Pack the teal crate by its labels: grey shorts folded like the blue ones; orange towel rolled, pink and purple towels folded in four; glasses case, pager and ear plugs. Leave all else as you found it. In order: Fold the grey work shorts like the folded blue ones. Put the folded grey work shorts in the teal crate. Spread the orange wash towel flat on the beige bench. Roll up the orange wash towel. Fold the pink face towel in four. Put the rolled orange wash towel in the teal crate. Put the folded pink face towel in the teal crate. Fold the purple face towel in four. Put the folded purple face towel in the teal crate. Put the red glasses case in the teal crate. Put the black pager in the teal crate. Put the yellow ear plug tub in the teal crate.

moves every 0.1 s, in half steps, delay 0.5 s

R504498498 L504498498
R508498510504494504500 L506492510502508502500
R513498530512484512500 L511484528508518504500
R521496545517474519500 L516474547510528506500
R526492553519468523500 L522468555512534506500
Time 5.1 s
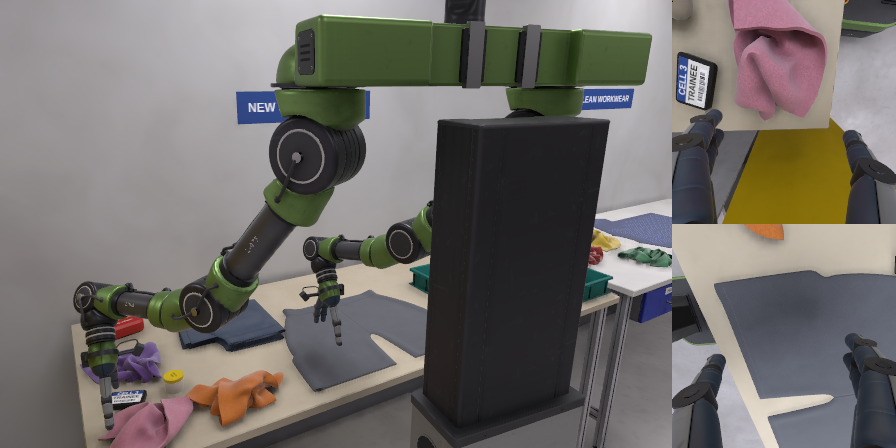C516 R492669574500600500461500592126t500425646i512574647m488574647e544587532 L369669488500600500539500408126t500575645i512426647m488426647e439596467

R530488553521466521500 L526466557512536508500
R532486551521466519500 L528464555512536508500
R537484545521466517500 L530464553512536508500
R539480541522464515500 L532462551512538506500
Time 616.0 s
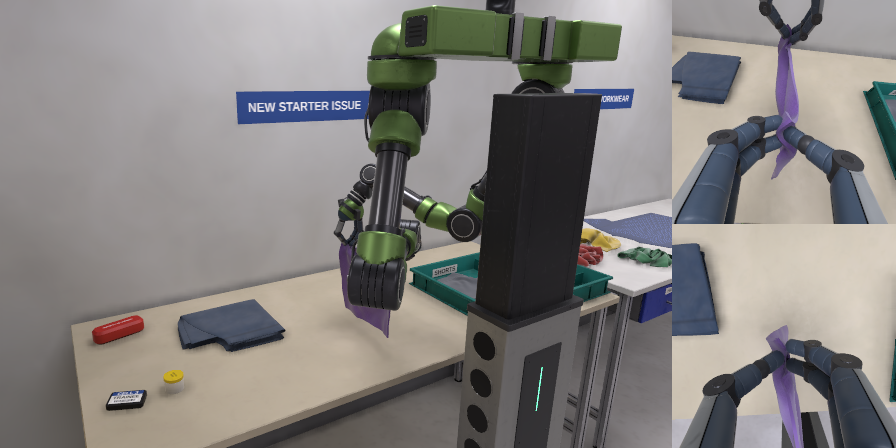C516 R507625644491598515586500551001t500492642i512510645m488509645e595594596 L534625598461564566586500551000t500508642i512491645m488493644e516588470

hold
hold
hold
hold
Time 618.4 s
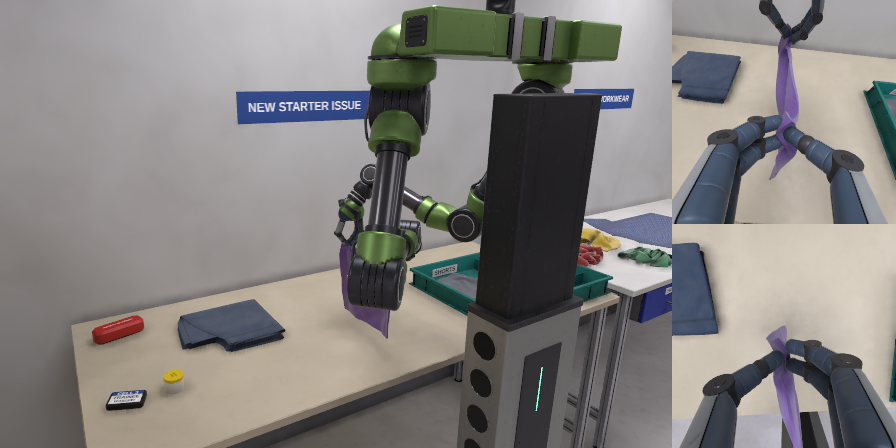C516 R507625644491599514586500551001t500492642i512510645m488509645e595594596 L535626598461564566586500551000t500508642i512491645m488493644e516588470

R539538521 L539542519496502496500
R545540525500500498500 L547542524496502496500
R549542528502502498500 L551544526496502494500
R551542528502502496500 L551544528496502494500
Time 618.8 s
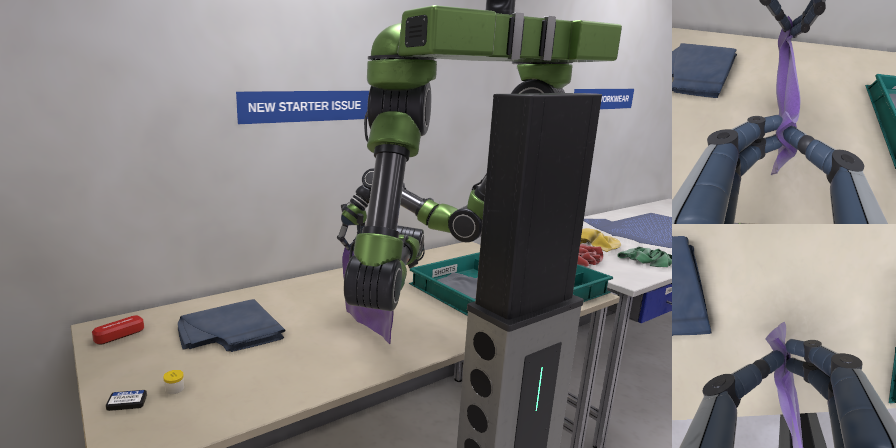C516 R511631647492599512586500551001t500492642i512510645m488509645e597594597 L538633600462566564586501551000t500508642i512491645m488493644e515590475

R551544528 L551542528496502494500
R549544528502500496500 L553542526494502494500
R549544528 L551544526
R549544526502500498500 L551544526494504496500
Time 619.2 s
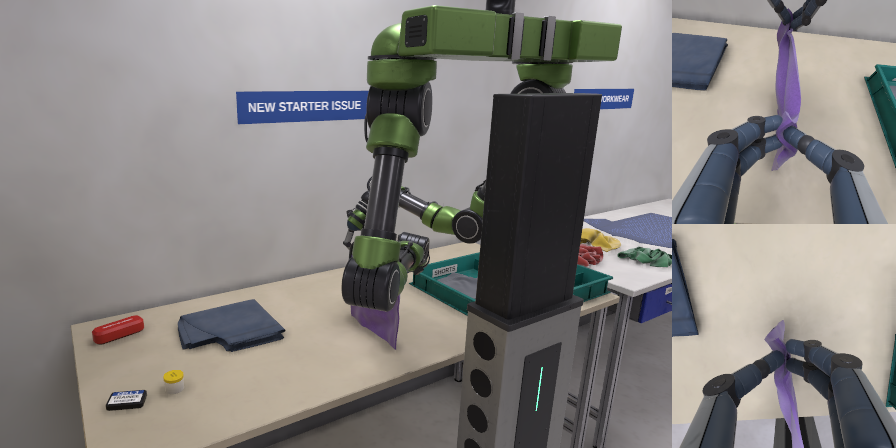C516 R516636650493599512586500551001t500492642i512510645m488509645e599595597 L543640604463568563587500550000t500508642i512491645m488493644e515593480

R551544528502500498500 L551544528496504494500
R551542528504500498500 L551542528496504494500
R551542528 L551542526496502494500
R549540526504502496500 L549540526496504494500
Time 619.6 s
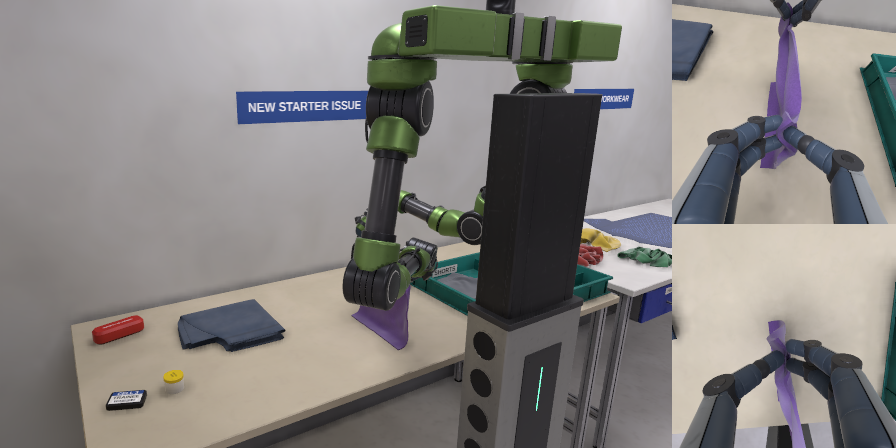C516 R524644655495599513586498550001t500492642i512510645m488509645e603596596 L551647608466571562587498549000t500508642i512491645m488493644e516596488

R547538526504502494500 L549538526496504492500
R545536525504502492500 L547536526496504492500
R547536526 L547534524498504492500
R547534526504500494500 L547534524498506492500
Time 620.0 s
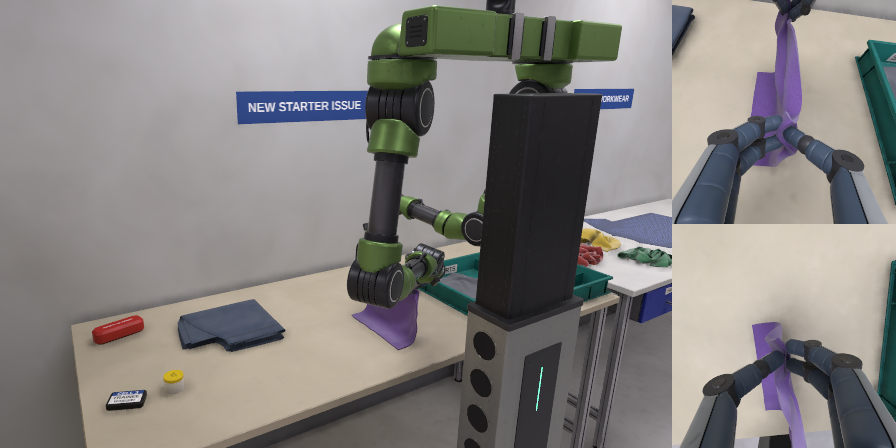C516 R533652660497599514586496550001t500492642i512510645m488509645e607598596 L560655614469573561588497548000t500508642i512491645m488493644e519599498

R547534526504500494500 L547534526498506490500
R545534525504502492500 L547534526496506490500
R545532525504502492500 L547532526498506490500
R541526521 L543526521498504492500
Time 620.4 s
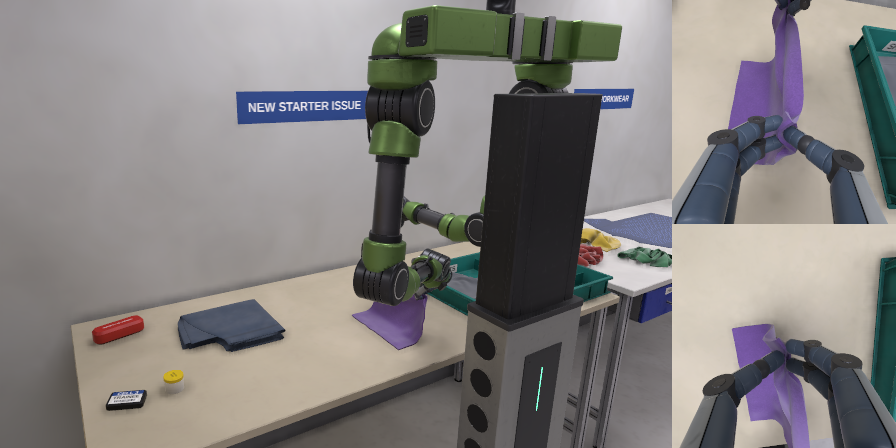C516 R541658664500599516587492549001t500492642i512510645m488509645e609598596 L568661618473576560588494546000t500508642i512491645m488493644e523601505

R537516519504500496500 L537518517498504494500
R533512517504500496500 L533510517498504494500
R531508517504500496500 L532508515
R531508517502502496500 L532506515498502494500
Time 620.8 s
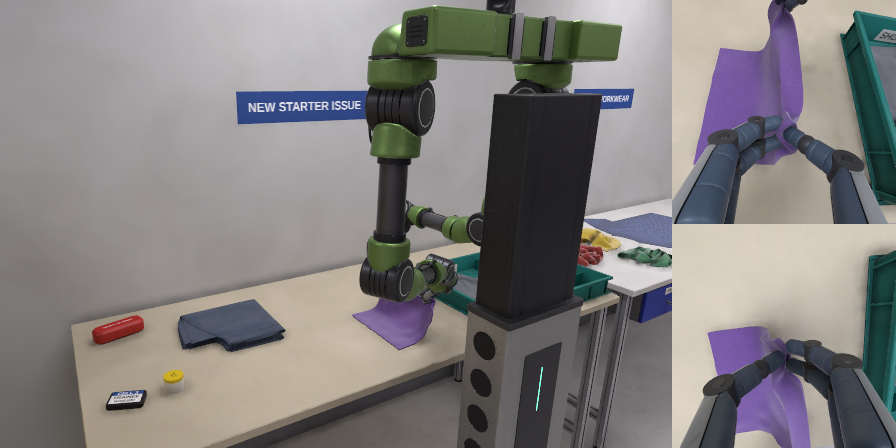C516 R547663668503598517586488549001t500492642i512510645m488509645e610598597 L575667622478577559589491544000t500508642i512491645m488493644e526602510

R528506515502502496500 L528506513498502494500
R510504504504502494500 L512504504498504494500
R488502492504500492500 L492504492500504492500
R471502481504500492500 L477502481500506492500
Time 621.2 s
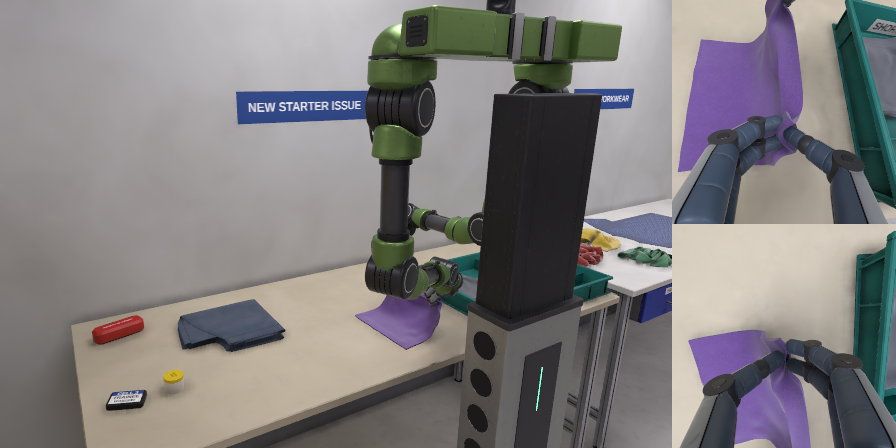C516 R554667672506598519586485549001t500492642i512510645m488509645e611598597 L581670626483579559590488542000t500508642i512491645m488493644e530602517

R463502477506502492500 L469500477500506492500
R461502475506502492500 L467498477502506492500
R461502475506502492500 L465500477502504492500
R463500475504502492500t500513494 L467500479502504492500
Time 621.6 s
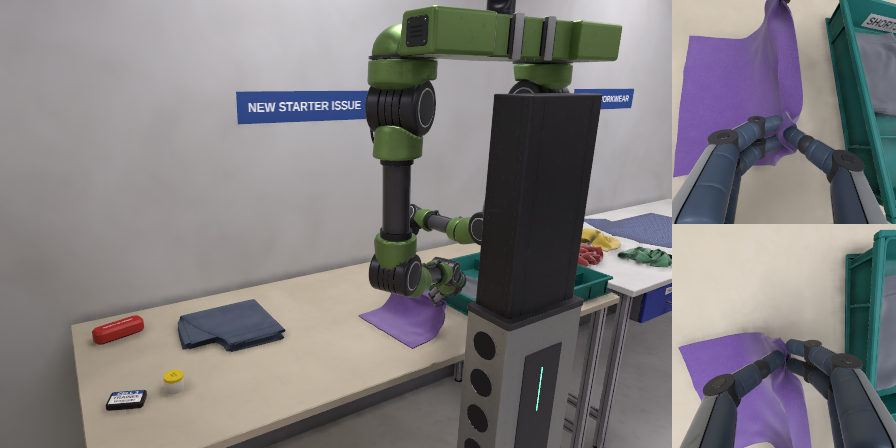C516 R557668674509597521586482548001t500492642i512510645m488509645e612598597 L584671628486580559590486541000t500508642i512491645m488493644e531602518

R463502477504502492500 L467502479500504492500
R465506479504500494500i500487494 L469506479500506490500
R467510479506500494500 L471510479500506490500
R471514479506500492500 L473512481500506490500
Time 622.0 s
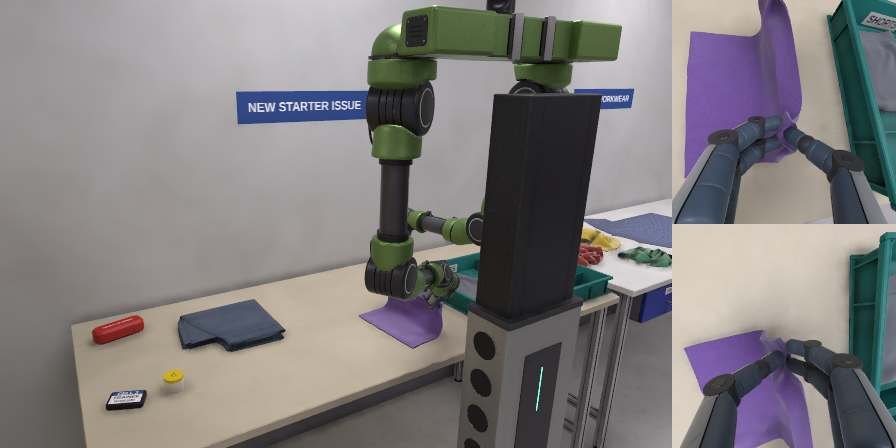C516 R551668671513596523586477546001t500492642i512510645m488509645e610598597 L580671625491580559591482538000t500508642i512491645m488493644e529602514

R471516479506502492500 L473512483498504490500
R471516479504502492500 L473514483498504490500
R471516481504502494500 L473514483498504490500
R471516481504500492500 L473516481498506490500
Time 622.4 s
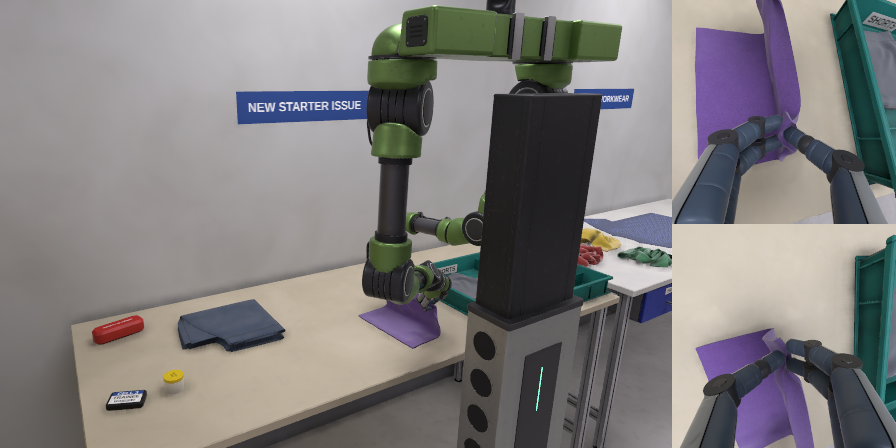C516 R545669667518595526585472545001t500492642i512511645m488509645e606597596 L574672621498580560591477535000t500508642i512491645m488493644e526602508

R473516483504500494500 L477514483500506490500
R478510485504500496500i500486494 L482508487
Rm500487494
L498500496
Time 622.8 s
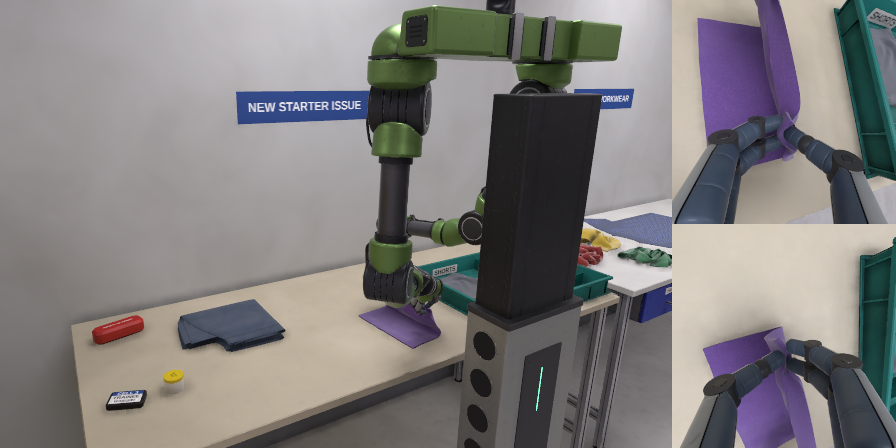C516 R541672664522593528584467544001t500492642i512511645m488509645e604597597 L570674619503581559590472533000t500508643i512491645m488493644e526601505

hold
hold
hold
hold
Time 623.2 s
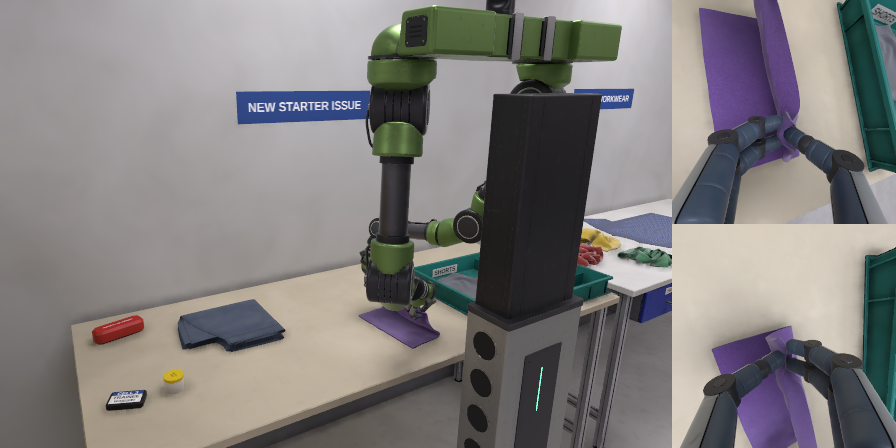C516 R536674662525592530583463543000t500492642i512510645m488509645e600595597 L566676617509580559590468531000t500508643i512491645m488493644e527601502

R496508496500500498500 L500506496496498498500
R492516490500498498500 L498512492494498494500
R488522486500496498500 L494518490492496492500
R488522486500496498500 L494520490492496492500
R486522486500496498500 L494522490490496492500
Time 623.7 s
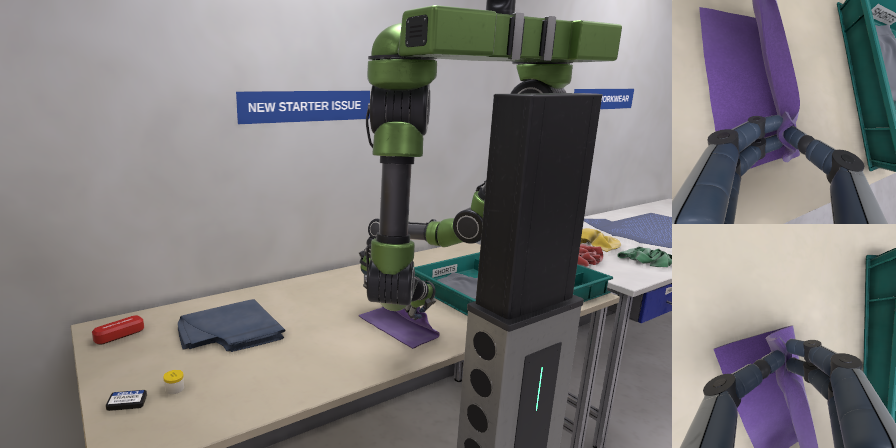C516 R536674662525592530583463543000t500492642i512510646m488509645e600595597 L566676617509580559590468531000t500508643i512491645m488493644e527601502

R489524484500496498500 L494522490490496490500
R489524484500496498500 L494522490490498490500
R489526484500496498500 L496522488490498490500
R488524486498496498500 L496520490490496492500
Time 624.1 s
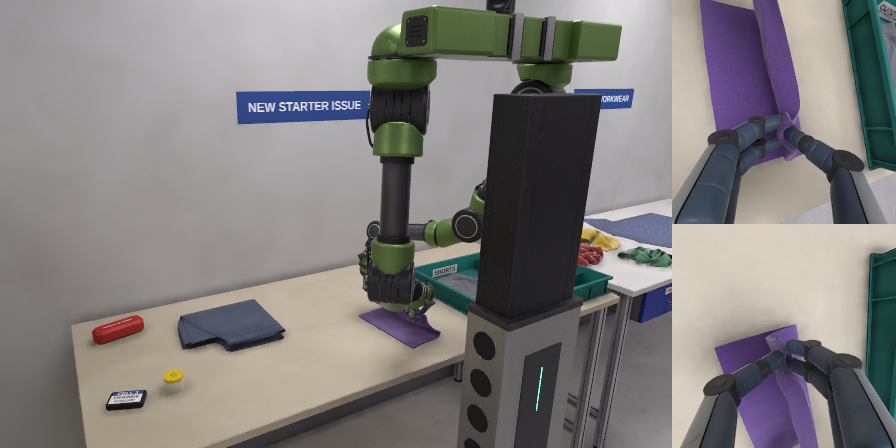C516 R535677660526592530582462544000t500492642i512510646m488509645e598595598 L565679616510582557588466533000t500508643i512491645m488493644e528601503

R490524488498496498500 L498520490488496492500
R492524488496496498500 L498520492488496494500
R492524490 L500520492486498494500
R492522490496498500500 L500520494486498494500
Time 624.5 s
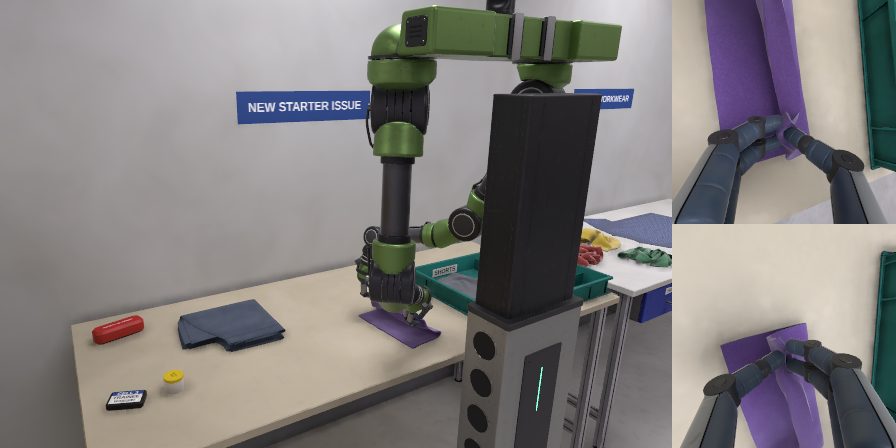C516 R533681658527591530580461545000t500492642i512510646m488509645e596594598 L564682614513584553586464536000t500508643i512491645m488493644e528601503

R494522490496498500500 L500520494486496494500
R492522490496496500500 L500520494486496492500
R492522490496496500500 L500518492486496494500
R496516492 L500512494490498494500
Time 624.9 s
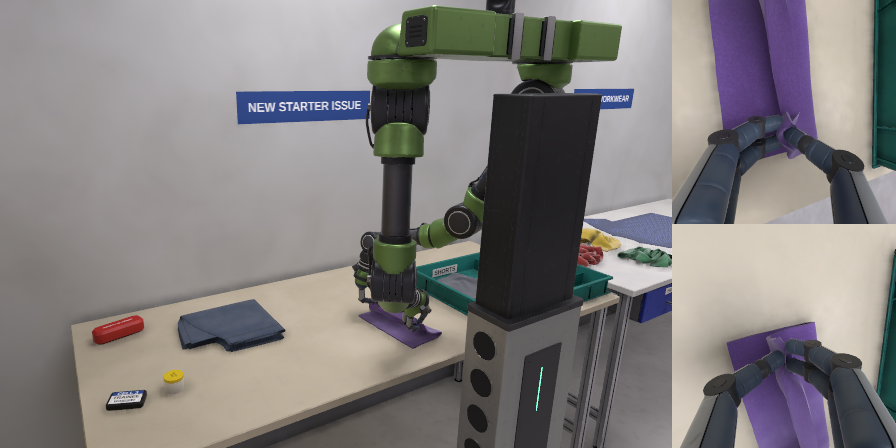C516 R531686656528591530579461548000t500492642i512510646m488509645e592592600 L564686613517586547583462540000t500508643i512491645m488493644e529601505

hold
hold
hold
hold
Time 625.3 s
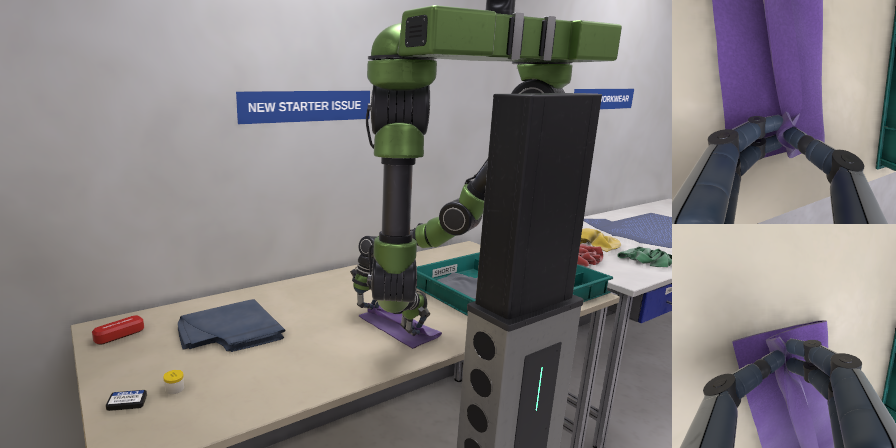C516 R530689654528592528578461550001t500492642i512510646m488509645e588589602 L563689612519589541581462545000t500508642i512491645m488493644e530602508

R500498498496502510500t500512495i500487495m500488495 L504500498492498510500t500488495i500511496m500508497
R500498498493504518500t500511495i500488495m500489495 L504500498483496519500t500490495i500510496m500507497
R502498498491506524500t500507498i500492497m500493497 L504498498477494525500t500494497i500506497m500504498
R502498500491506526500t500497501i500500499m500502500 L504498500475492527500t500503501i500498500m500497501
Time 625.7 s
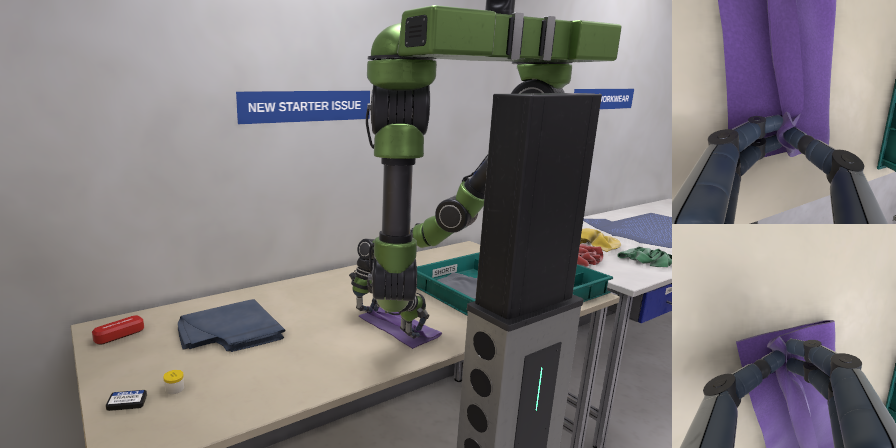C516 R529691654528592527577462551001t500492642i512510646m488509645e587589603 L563691612521590538580462547000t500508642i512491645m488493644e530602509

R502498498491506528500t500489503i500507500m500509501 L504498500475492529500t500511503i500491501m500490502
R500498498489506528500i500506500m500508501 L502498500475492529500t500510503i500493501
R502500496487504528500t500482502i500514501m500516501 L500496502479492527500t500517502i500485501m500485501
R500500498483500529500t500493501i500505501m500506501 L498496500481492525500t500506501i500495501m500495501
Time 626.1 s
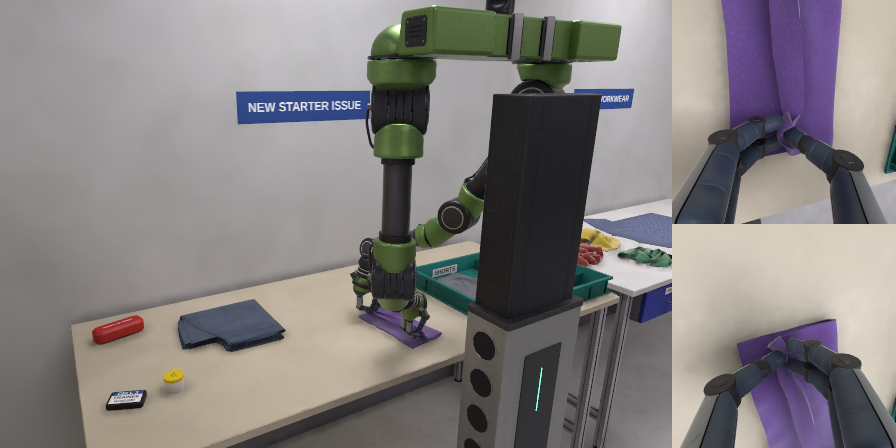C516 R529691653523594525580467551001t500492642i512511646m488509645e589590602 L563691611515593533581469549000t500508643i512491645m488492645e530602509

R500502496481498531500t500490500i500511500m500510500 L498498498485494524500t500510500i500490500m500490500
R498500496483496531500t500497500i500505500m500503500 L496498496485496520500t500503500i500497500m500496500
R492500492487498524500t500489500i500512500m500511500 L488500492489496516500t500510500i500489500m500489500
R484498485491498516500t500497500i500504500m500504500 L482498485t500502500i500497500m500497500
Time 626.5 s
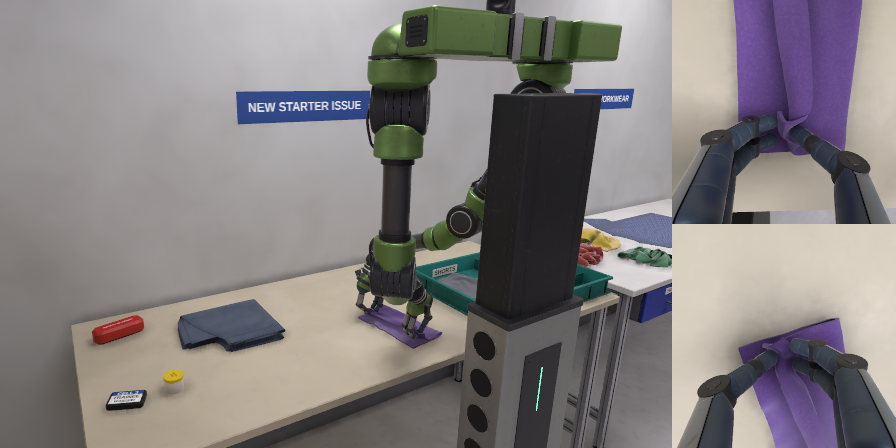C516 R529691653509598519585482549017t500483645i512516646m488517646e595593601 L563691611499598520582489556017t500518645i512483646m488484646e530602513

R477498481t500491500i500509500m500509500 L477498479t500511500i500490500m500490500
R473498479t500497500i500504500m500504500 L475498477498500502500t500505500i500497500m500497500
R473496477498500504500t500493500i500507500m500508500 L473498477t500511499i500492500m500491500
R473496477t500497500i500504500 L473500479498500502500t500506499i500496500m500496500
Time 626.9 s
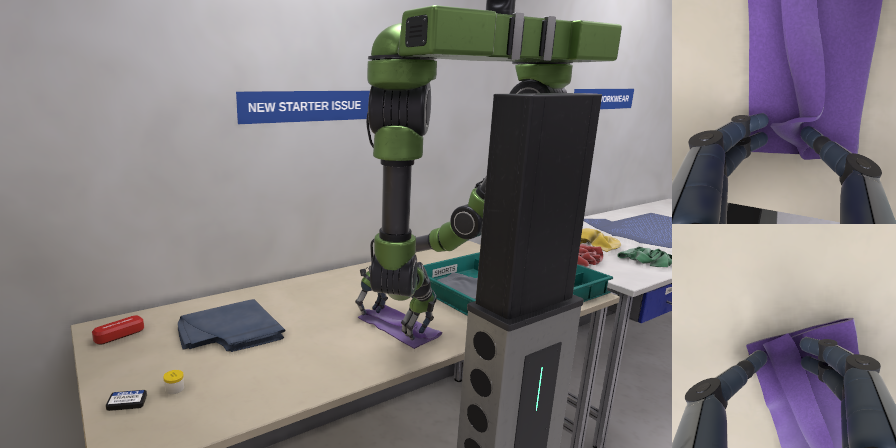C516 R528691653493599509586502551037t500472645i512527647m488526647e599594602 L562691611486598511581505559036t500528646i512474647m488474647e531602518

R475498477t500495500i500505500m500508500 L473500479t500509499i500493500m500493500
R475498479500500502500t500496500i500504500m500506500 L475500479t500507499m500495500
R475498479500500502500t500496500i500504500m500506499 L475498479500500502500t500506500i500495500m500495500
R475498477498498504500t500496500i500504500m500505499 L473498479t500505500i500495500m500495500
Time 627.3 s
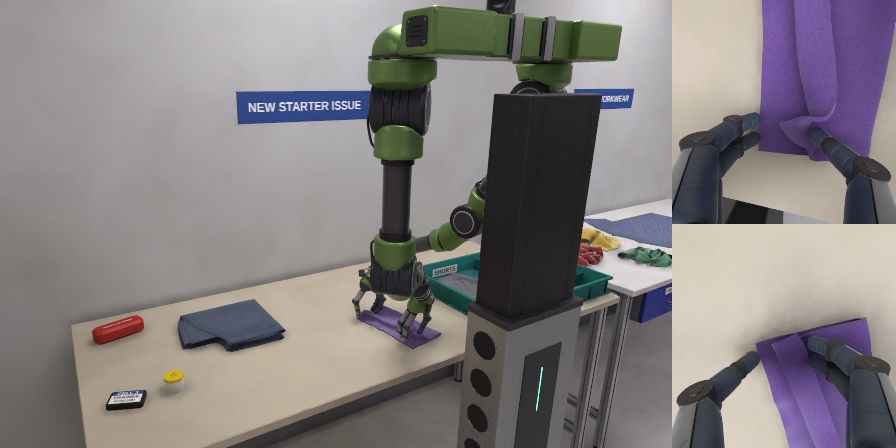C516 R524691650488599507586507551053t500464645i512534647m488535647e599593602 L559691608483598509580508559053t500537646i512467647m488467647e530602516

R473498479t500496500 L473498479500500502500t500502500
R475496479t500496500i500504500m500504500 L475496479t500499501i500496500m500497500
R479486483500500500500m500502500 L481486483t500497501m500498500
R486476488502500498500t500497500i500504500m500502500 L486476488500500500500t500499501i500497500m500497500
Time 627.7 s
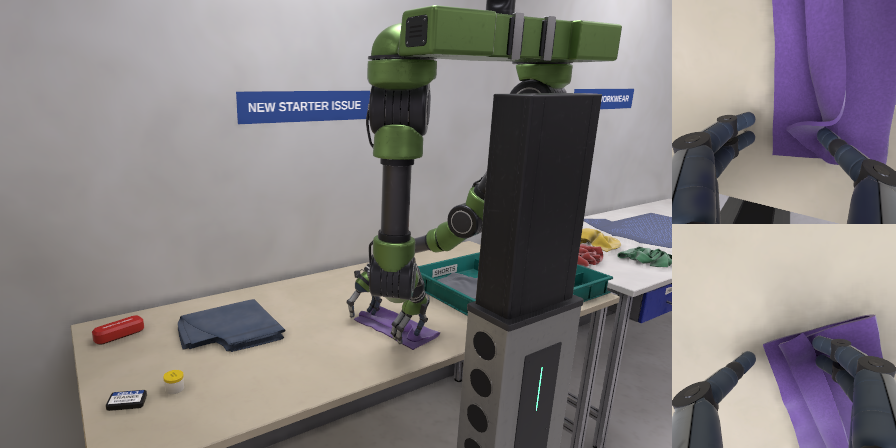C516 R520691647487599506586509551065t500459646i512540647m488543647e597593602 L554691605483598508580509559069t500546645i512460647m488460647e529602513

R492466492 L490468492502500498500
R496462496502500496500m500498501 L492464492504500496500
R512462508504498496500 L492462494506502494500
R527462523504494494500t500499500 L490462494510506492500
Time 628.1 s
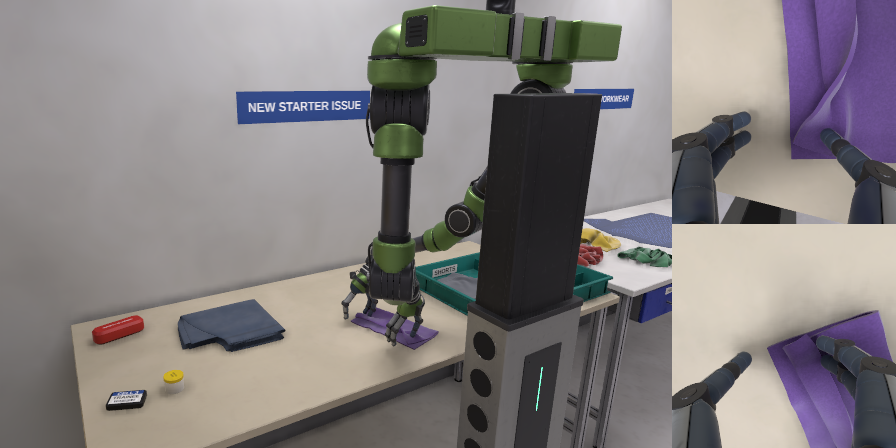C516 R515691643485599505585510552075t500454646i512544647m488549646e594592601 L549690601482598508580510559076t500548645i512455647m488456647e529602508

R539462533504492496500m500499500 L488462496512506492500m500499500
R545462539504490494500 L488462496512508492500
R547462542506488494500 L488462496514508492500
R547460542506488494500t500499500i500501500 L488462496514508490500t500501500i500499500
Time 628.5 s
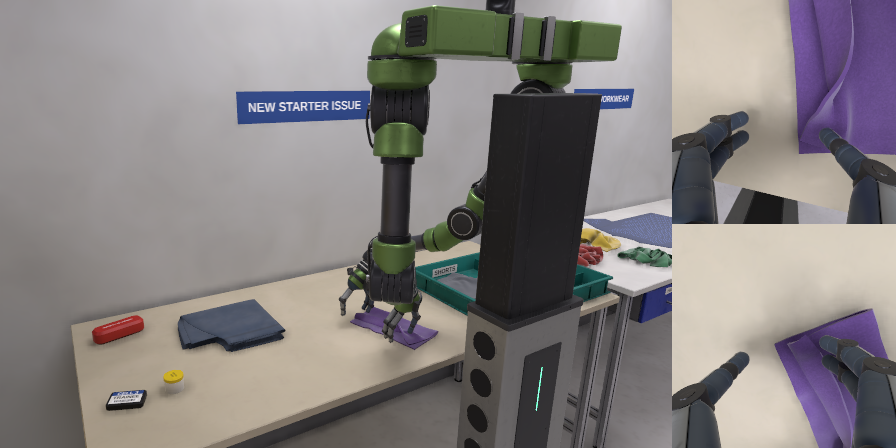C516 R514685643487599506585508552078t500453646i512547647m488548647e596594599 L548685600484598510580507559078t500548646i512453647m488454647e528601503

R547462542506488494500 L488464496514506490500
R547462540504488494500 L488462496514506490500
R547462540504488494500 L488464494514506490500
R545464539504490494500 L488464496514506492500
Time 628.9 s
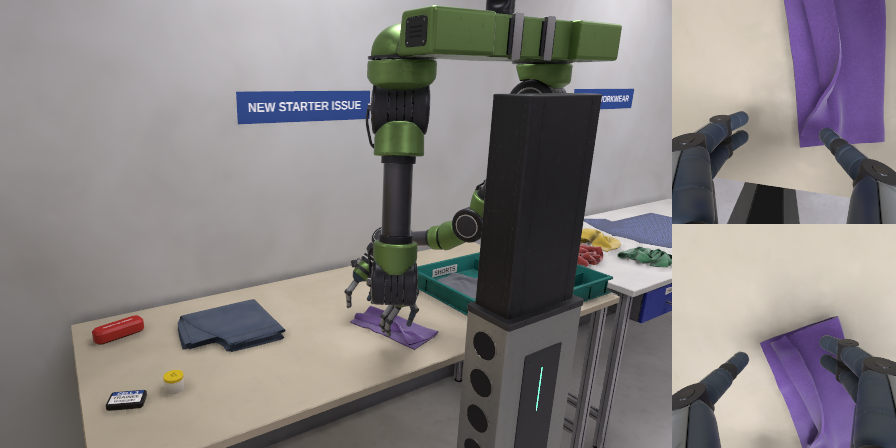C516 R521679649489599508582504557078t500452646i512547647m488547647e600595598 L546679600489598517583499556078t500548646i512453647m488453647e529600498

R533472527504492496500 L492474496510506494500
hold
hold
hold
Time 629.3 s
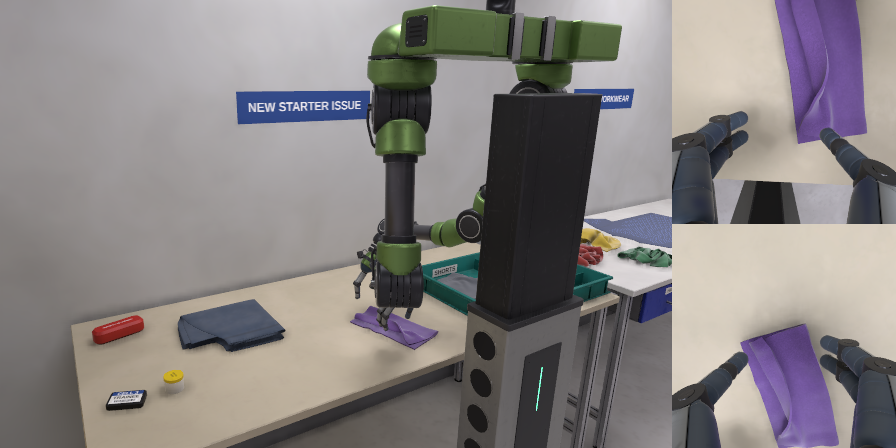C516 R528673656491599511578500562079t500451646i512547647m488547647e603596599 L544673599496597525585490552079t500549646i512453647m488453647e531599492

hold
hold
hold
hold
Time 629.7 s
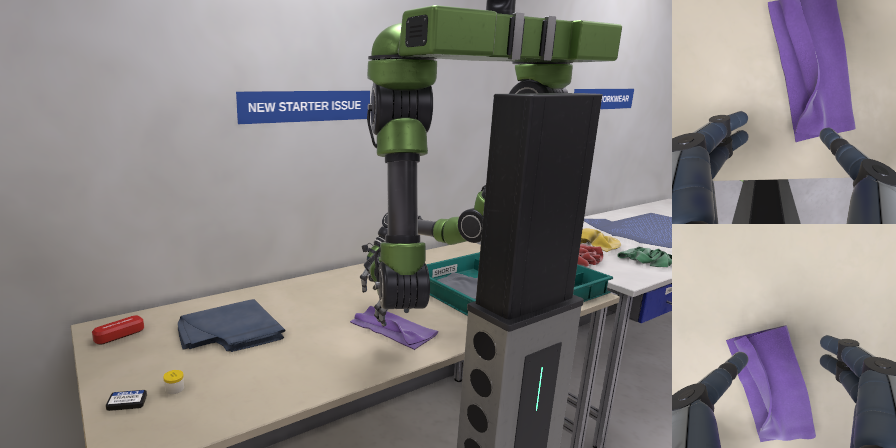C516 R532670659493599512576498565079t500451646i512547647m488547647e604596600 L543670599499596529586486550079t500549646i512453647m488453647e532598490

R500498498 L500500498
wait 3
R526496513 L504508508494494502500t500503500i500497500m500497500
R549494526 L509518518488488504500t500505500i500495500m500494500
R571492536 L511526526484484503500
R577490541 L513530528484482503500t500504500i500495500m500495500
R581490543 L513532528482480503500t500503500
R581490541 L513532528482480505500t500505500i500495500m500495500
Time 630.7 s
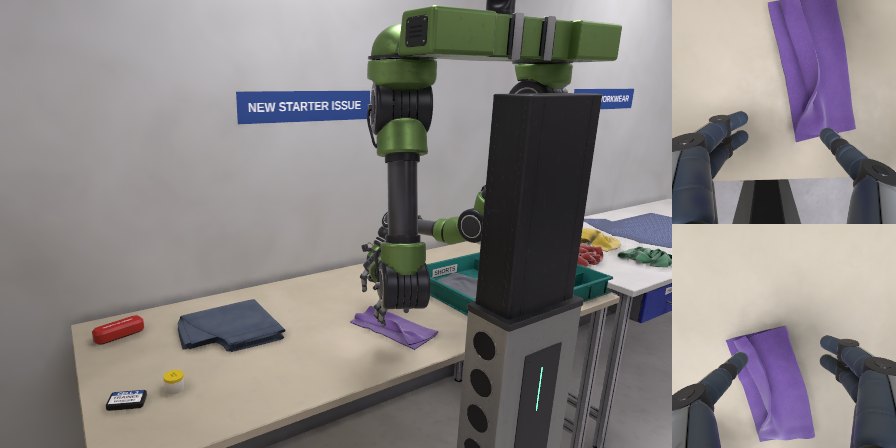C516 R533670660493599512576498565079t500451646i512547647m488547647e604596600 L542670599498596529585486550080t500549646i512452647m488452647e532598491

R581490541 L513530530482482505500
R579488541 L513530528484482505500t500505499i500495499m500495499
R579490541 L513530528484482503500
R575490538 L511530526484482503500t500503500i500496500m500497500
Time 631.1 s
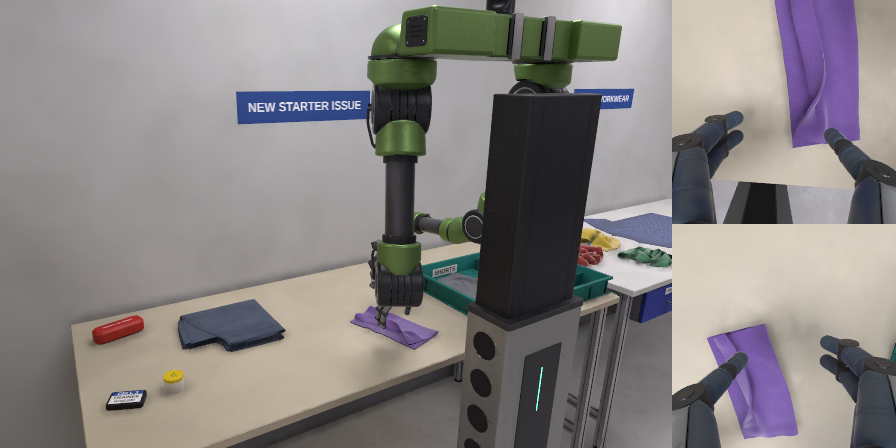C516 R542669665492599512576498565079t500451646i512547647m488547647e608597600 L544674603495598521581492558090t500554646i512447647m488447647e531600496

R555492528 L507530520486486502500t500502500
L502530510490492500500t500502500i500498500m500498500
L496530502492498498500
L492530500494500496500t500502500i500498500m500498500
